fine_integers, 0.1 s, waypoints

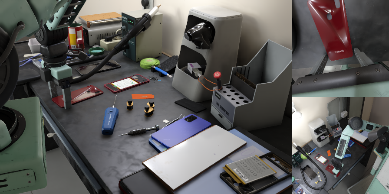R 350 391 13, 0 0 -100, 38 -93 0, 86. Camera 339 -527 493, 27 84 -47, 95 -31 0
34955,39102,1266,30829,6009,-56,8561

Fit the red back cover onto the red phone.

37170,39990,1288,30773,6258,-87,8561
